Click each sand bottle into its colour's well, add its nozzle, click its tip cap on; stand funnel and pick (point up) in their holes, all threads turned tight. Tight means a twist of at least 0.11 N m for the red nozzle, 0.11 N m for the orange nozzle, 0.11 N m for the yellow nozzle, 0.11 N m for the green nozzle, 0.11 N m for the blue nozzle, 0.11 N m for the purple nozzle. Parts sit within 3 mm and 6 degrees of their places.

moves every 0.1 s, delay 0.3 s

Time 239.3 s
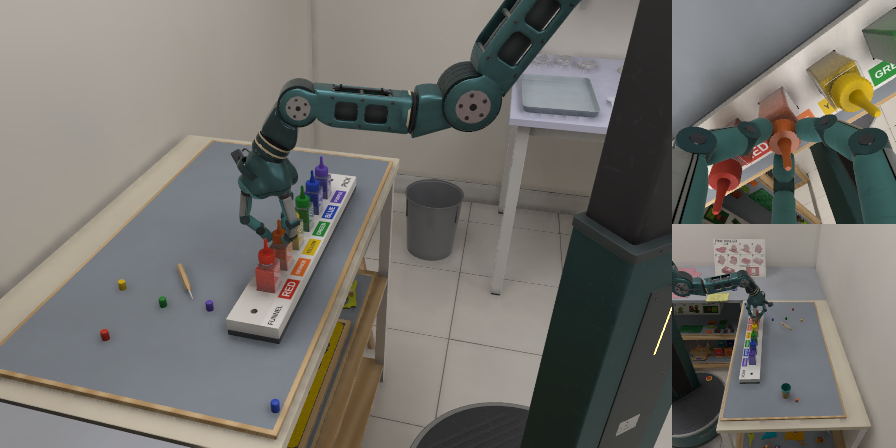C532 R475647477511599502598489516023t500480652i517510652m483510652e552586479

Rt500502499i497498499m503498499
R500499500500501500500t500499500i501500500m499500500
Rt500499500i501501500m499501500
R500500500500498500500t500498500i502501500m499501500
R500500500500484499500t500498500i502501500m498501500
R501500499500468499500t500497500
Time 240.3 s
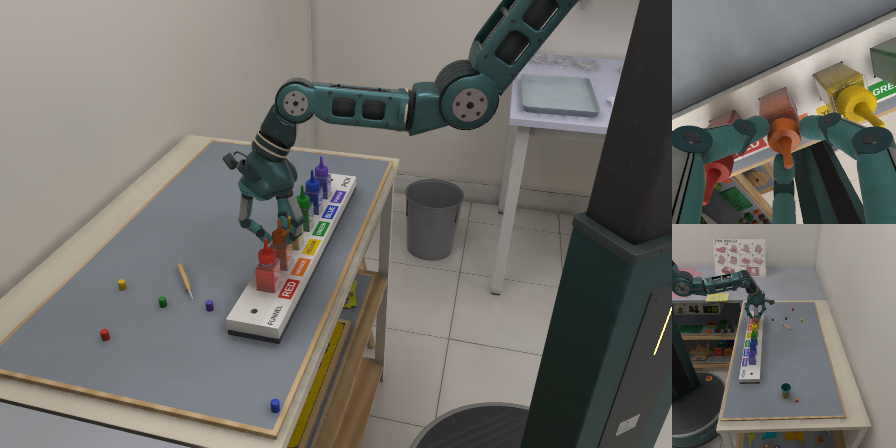C532 R476647477510599506585488552031t500476652i520512652m480512652e551585481

R500500500499442500500
R500500500499442500500
R501501500500442500500
R500499500500441500500
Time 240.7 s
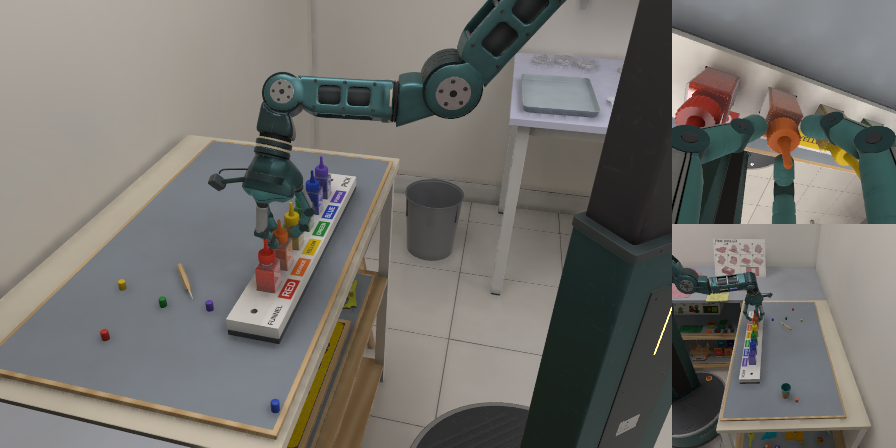C532 R475647477502599512520488597033t500475652i522513652m478513652e543580483

R500499500500442500500
R500499500500442500500
R500500500500442500500
R500499500500442500500
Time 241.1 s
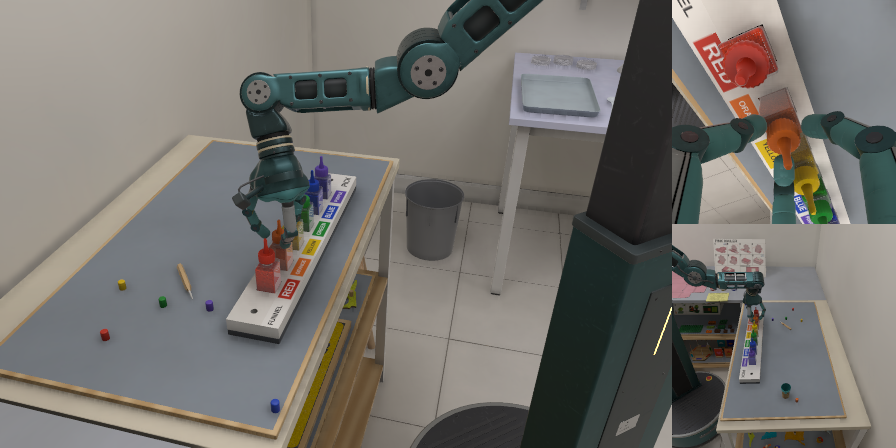C532 R476647477493599509442488581034t500475652i522513652m478513652e533571483

R501499500500442500500
R500500500501442500500
R500500500501442500500
R500500500500442500500
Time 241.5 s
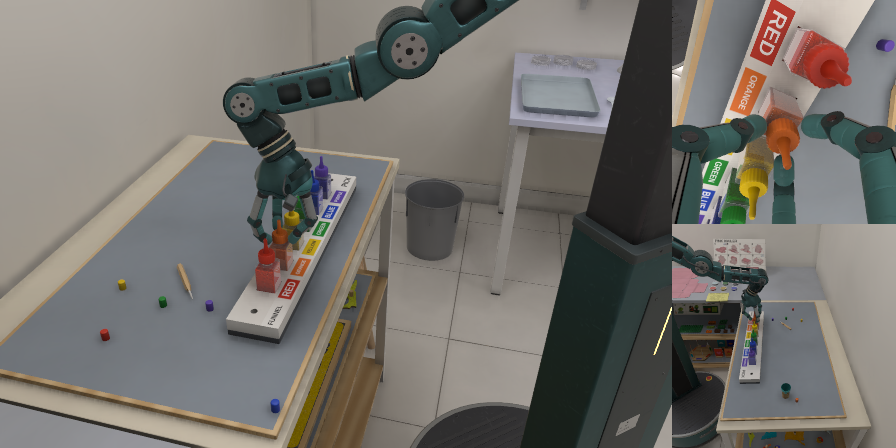C532 R475647477488599501401488512034t500475652i522513652m478513652e527564479

R500500501500442500500
R500500501501442500500
R500500500501442500500
R500500500501442500500
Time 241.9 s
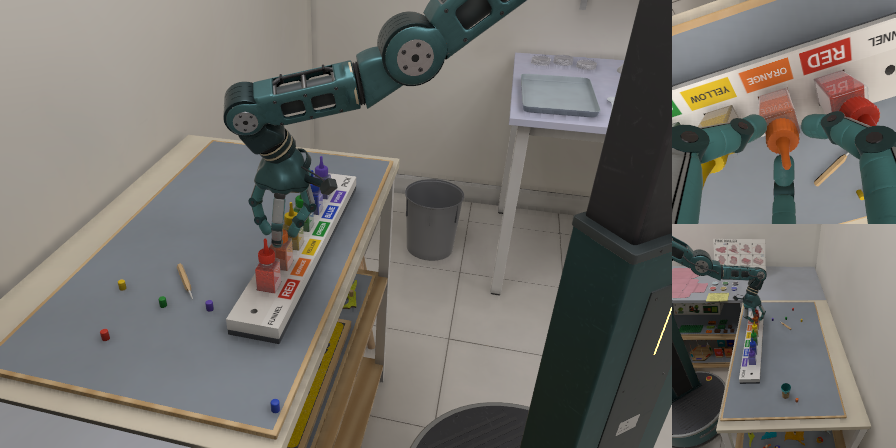C532 R475647477491599492424487436034t500475652i522513652m478513652e530568475

R500500500500442500500
R500500500500442500500
R500500500500442500500
R500500500500442500500
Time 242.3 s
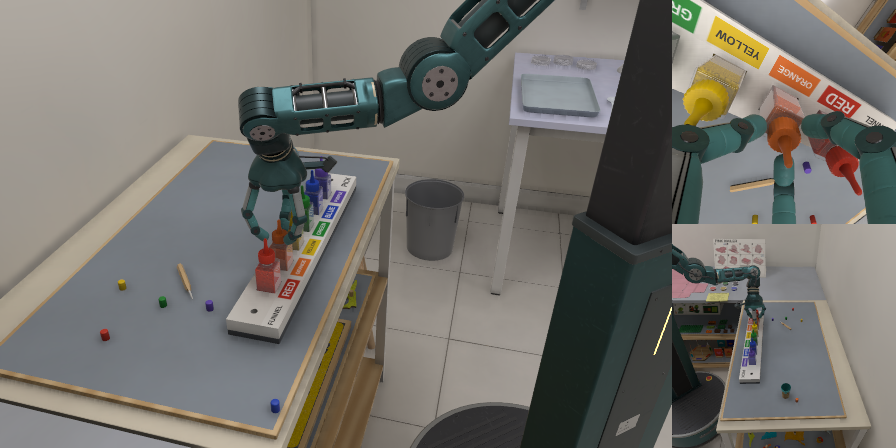C532 R475647477500599488496488401034t500475652i522513652m478513652e540577473

R500500499500442500500
R500500500500443501500
R500500500500449501500
R500500500500458501500
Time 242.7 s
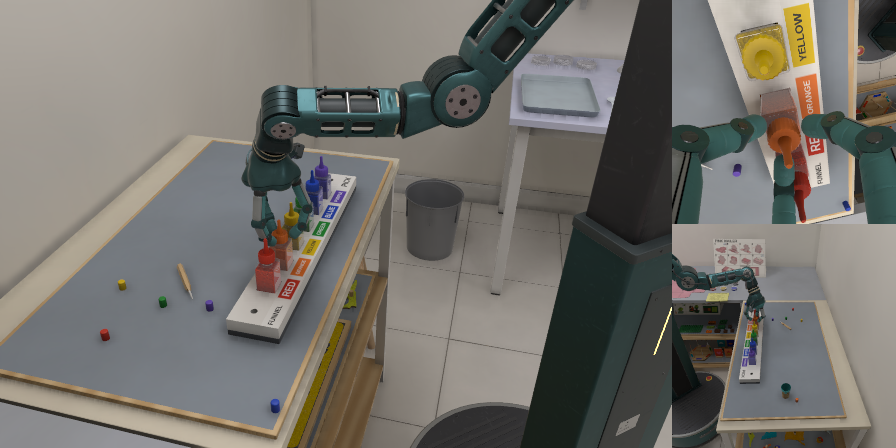C532 R475647477509599491570488430034t500475652i522513652m478513652e548583475

R500500500500475500500
hold
hold
R500500500500500500500
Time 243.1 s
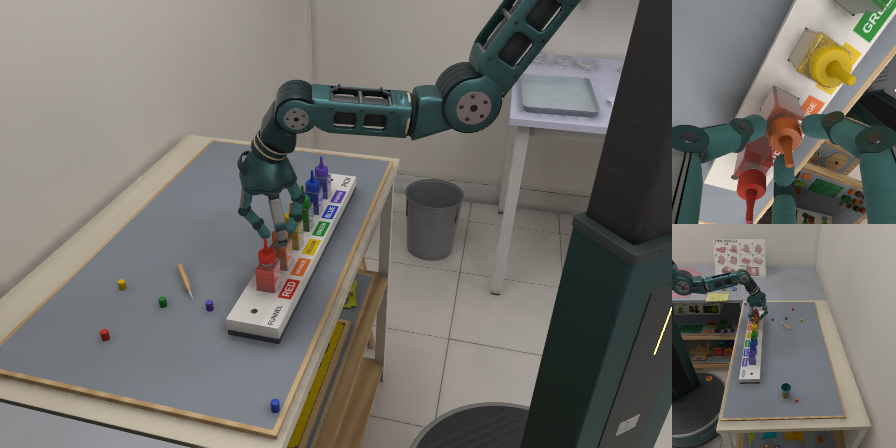C532 R475647477511599498597488481034t500475652i522513652m478513652e552585477

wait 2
R501500501t500503500i498499500m502499500
R501500500500501500500t500505500i496498500m504498500
hold
R500500500500503500500t500504500i496498500m504498500
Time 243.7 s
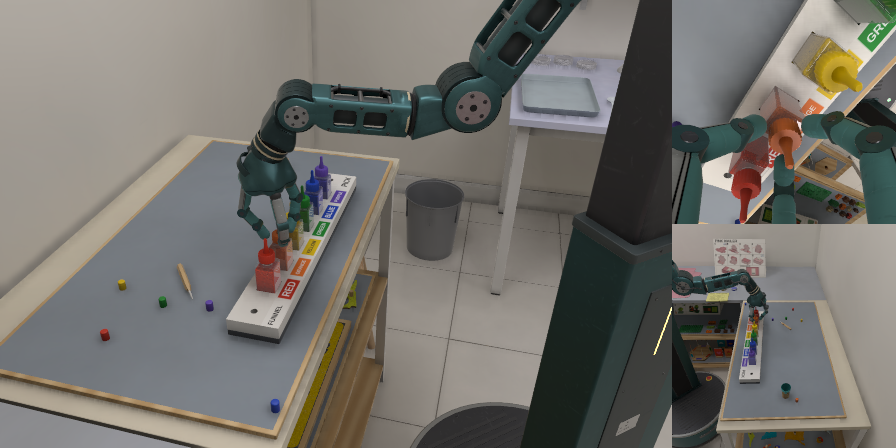C532 R475647477512599498598488482034t500475652i522513652m478513652e552585478

R500500501500515500500t500510496i487492494m513493494
R501500501500530500500t500521489i474485483m525485483
R501500501500544500500t500522487i473485481m527485481
R501499501500552500500t500519489i477487485m523487485
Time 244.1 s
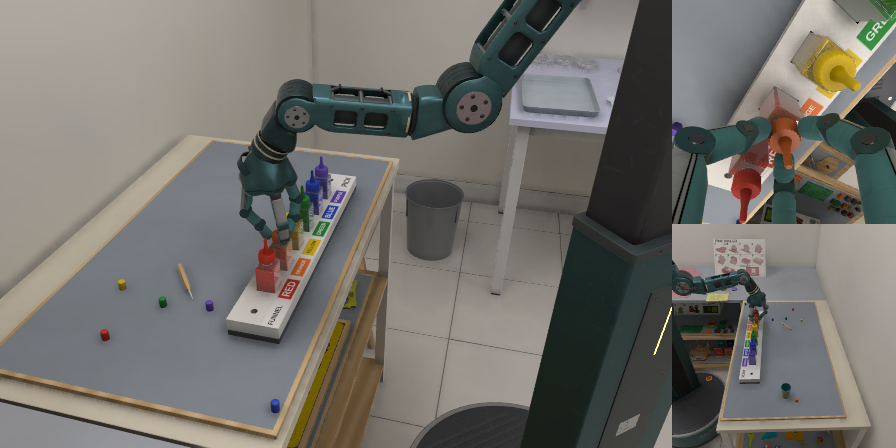C532 R475647477511599497597488478025t500479653i518511653m482511652e552585477

R501499501500557500500t500519490m524486485
R501499501500557500500t500522487i474485481m527484481
R501499501501557500500t500527484i469482476m532481475
R501499501501556500500
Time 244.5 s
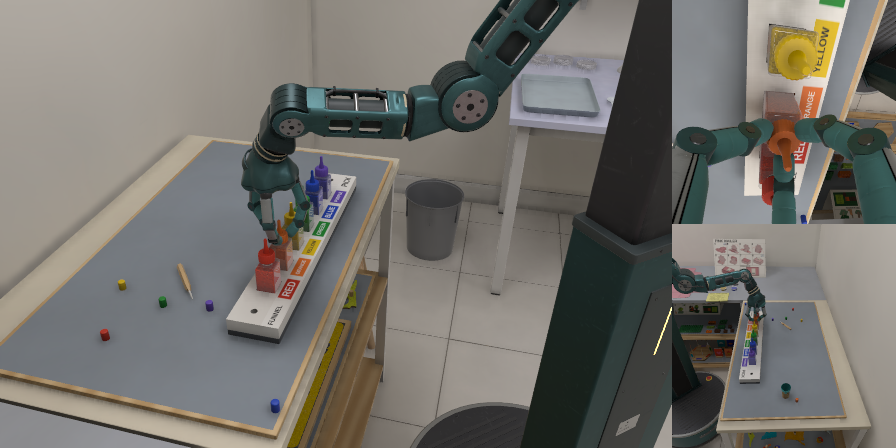C532 R476647477508599491565488425021t500481651i516509651m483510651e547583475

R501499500500557500500t500527483i468481474m533481473
R501498500499557500500i468481475m533481474
R501498500500557499500
R501498500500557499500t500528482i466481473m534480472
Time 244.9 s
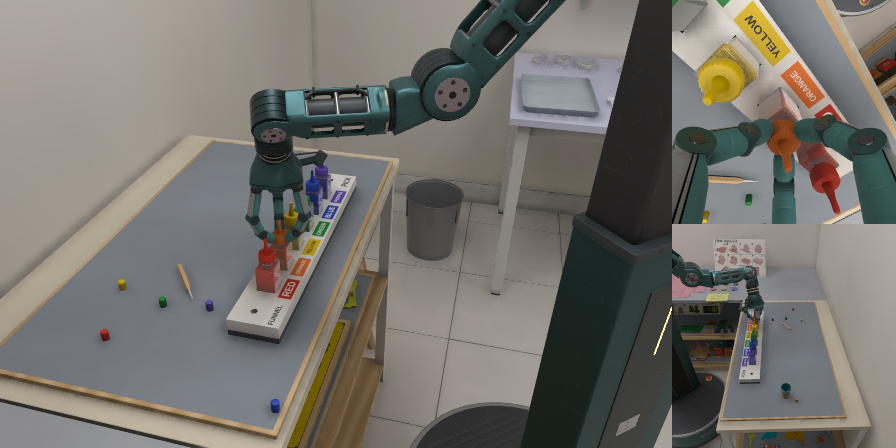C532 R476648477498599489491488401021t500481651i516509651m484509651e538576473

R501498500500557500500t500529482i466480472m535479471
R501498500500556500500m535479471
R501498500500557500500m535479471
R500498500500557500500
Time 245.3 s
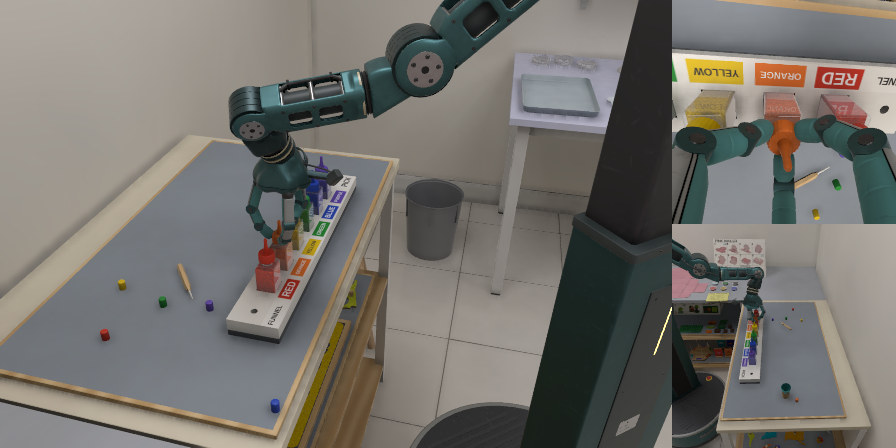C532 R476648477491599493422488439021t500482651i516509651m484509651e529567475

R500498500500556500500
R500498500500556500500
R500498500500557501500m534480472
R500498500500557501500
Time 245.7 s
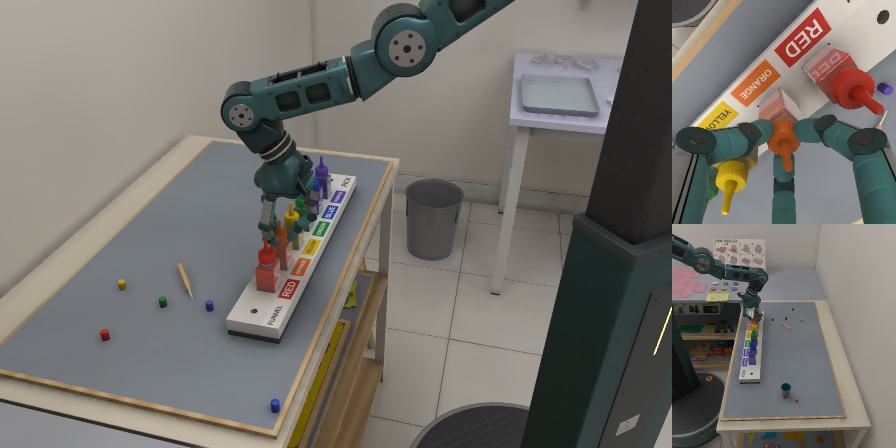C532 R476648477489599502402489514020t500481651i516509651m484509651e526563479

R500498500500557501500
R499498500499557501500
R500498501500557501500
R500498501500557501500
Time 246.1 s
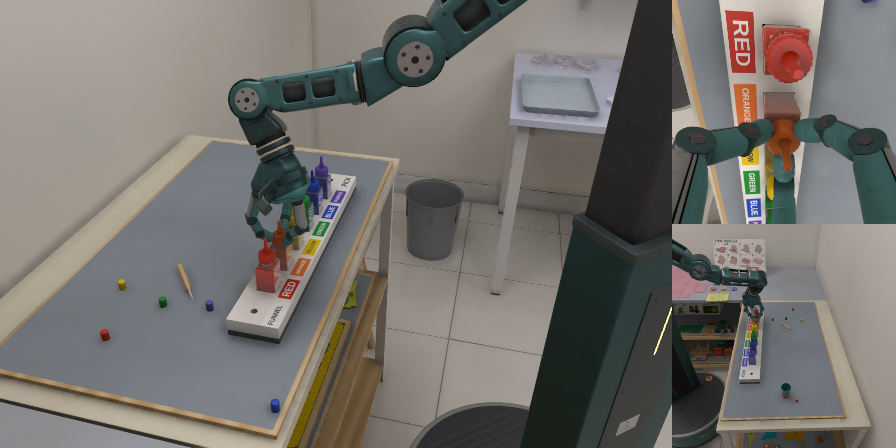C532 R476648477495599511450488586020t500481651i516509651m484509651e534572483

R500498501501558502500
R500498501501558502500
R499500501501558501500i465480472m531481474
R499499501501557500500t500528483i468481475m530481476
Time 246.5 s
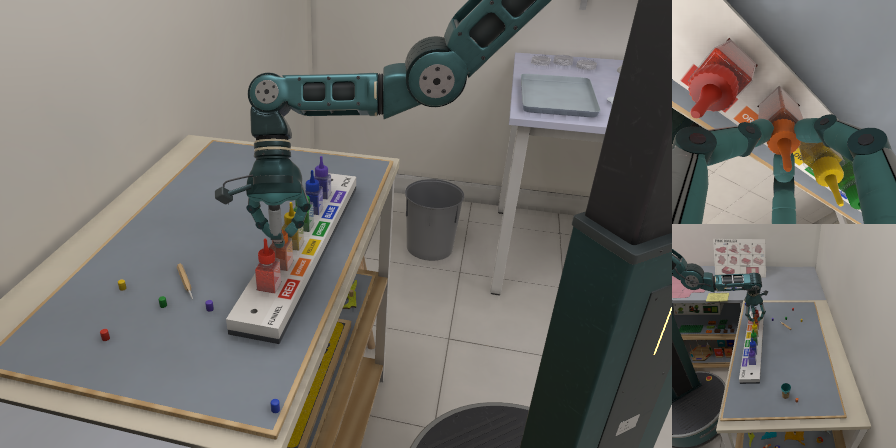C532 R476648477504599511517488598020t500481651i517510651m485509651e544580483

R499498501501552501500t500527484i469481476m530481476
R500498502501543501500m530481476
R499499503501526501500t500527484i466479473m528482477
R499499503501511501500
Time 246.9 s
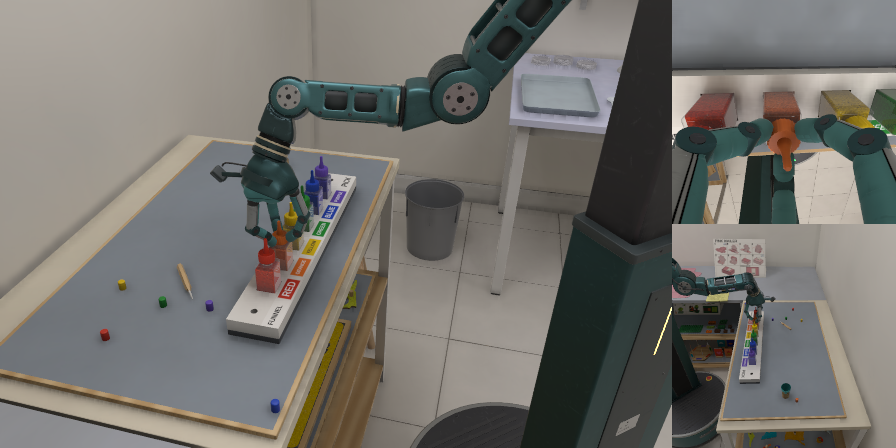C532 R476648477511599505582488556021t500481651i518510651m485508650e551585481

hold
hold
R499499502501508500500
R499499503501514500500
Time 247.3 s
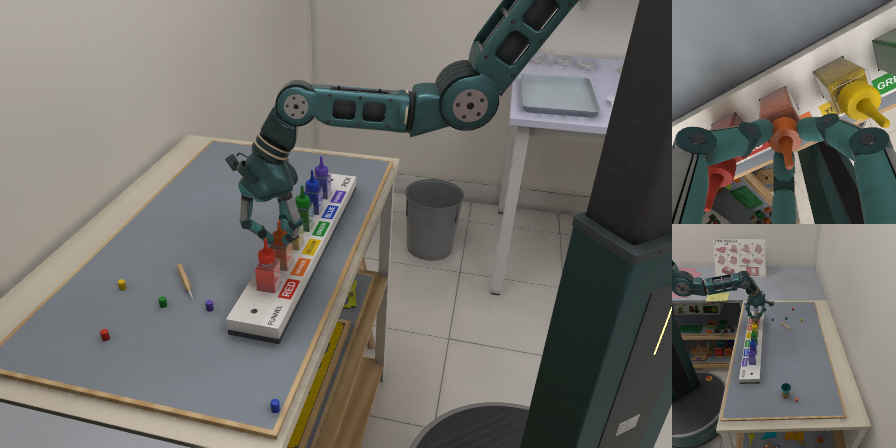C532 R476648477511599502595488529021t500481651i518510651m485508650e552586480

R499499503501512501500
R499499502501506501500
Rt500527483i466479473m530482476
Ri466479473
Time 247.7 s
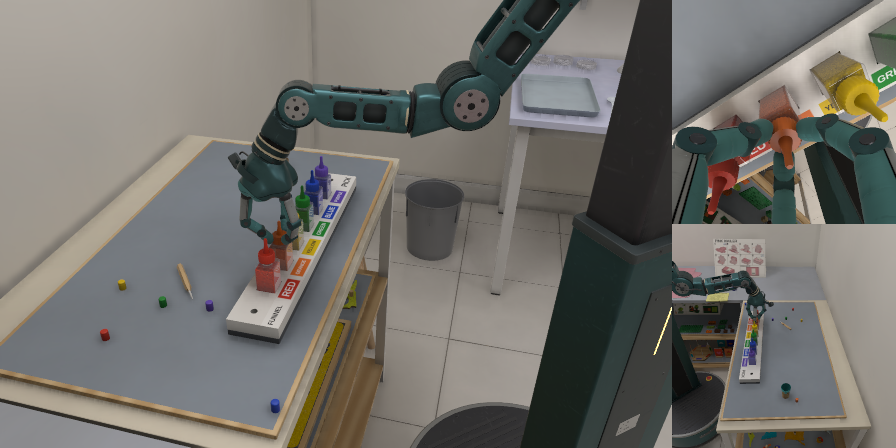C532 R475648477512599501597488519021t500481651i517510651m485508650e552586479

Rt500521488i473483481m523486483
R500498503t500508497i490494496m509495496
Rt500499500i500500501m500500501
Rt500499500i501500500m499500500
R500498502t500499499i501501499m499500499
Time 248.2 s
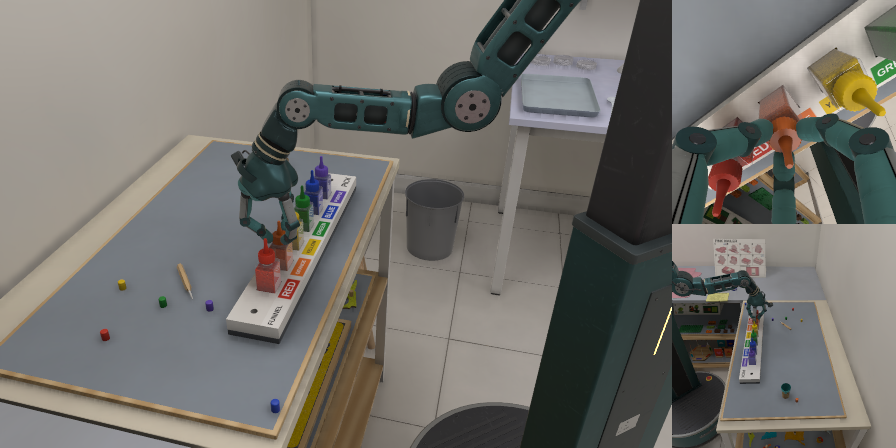C532 R475648477512599501598488517021t500481651i518510651m485509651e552586479

R500491501t500499499i502501499m499500498
R499481499500499500500m500500499
R498468492500492501500
R496460482499483502500t500498501m497502501
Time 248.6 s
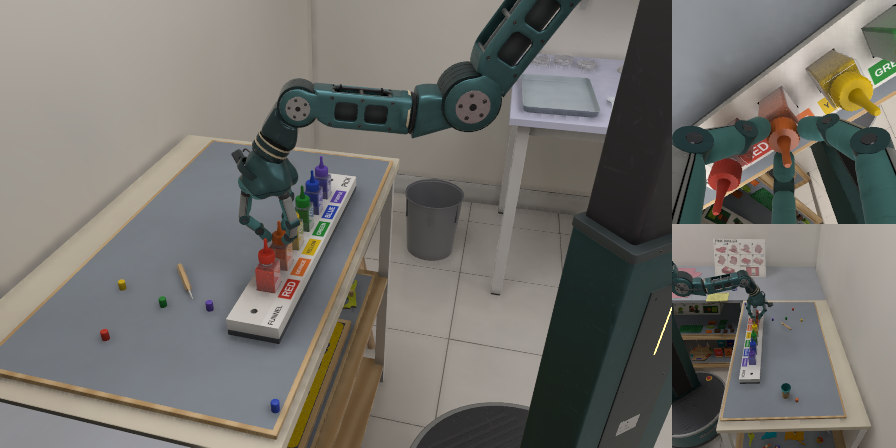C532 R476647477511599502598489516026t500478652i519511652m482510652e552586479

R494461471498474504500t500497501i501501501
R492468466497469506500m497502501
R493477470497473506500t500498501m498501501
R495485479497482505500m498501501
